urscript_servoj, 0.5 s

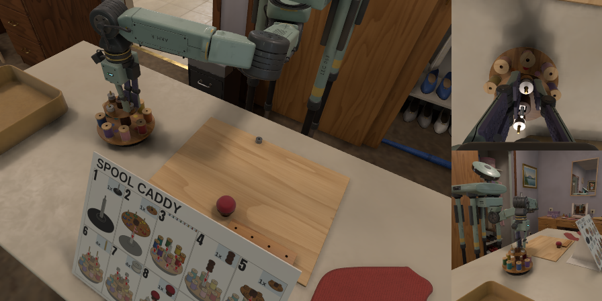R joints -19 106 84 91 73 95 10, 697 -252 132, 0 0 -100, 99 12 0, 18. Torso joints 593. Base. Camera 1168 325 709, -60 -32 -73, -52 85 5
servoj([-0.3383, 1.8573, 1.4725, 1.5924, 1.2818, 1.6582, 0.1689])
rq_move(216)
set_torso([0.593])
set_base([0.000, 0.000, 0.0000])

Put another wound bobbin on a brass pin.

rq_move(195)
